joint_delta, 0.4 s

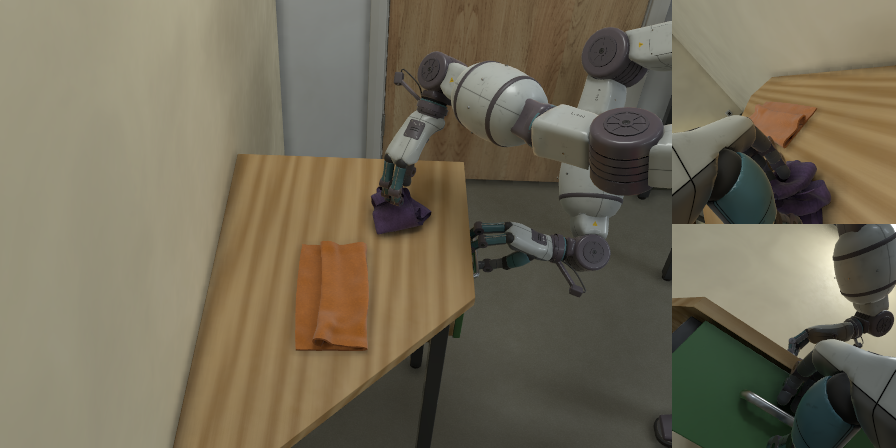R joints 79 34 -117 94 -54 -92 129, 698 -108 690, 88 -1 -47, 47 -1 88, 40, tips 21 28 153, 30 88 154, 6 89 155. L joints 103 -14 -95 40 47 -100 119, 869 -160 843, 4 7 -100, -45 -89 -8, 46, tips 21 -25 153, 30 -91 155, 6 -91 155. Torso joints 448. Base. Camera 946 1125 2010, 3 -71 -71, -100 -5 0

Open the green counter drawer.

R500499501499502502500502t500501500i500504501m500500500 L498492501491498501499499t500500500i500500500m500500500 B500500500
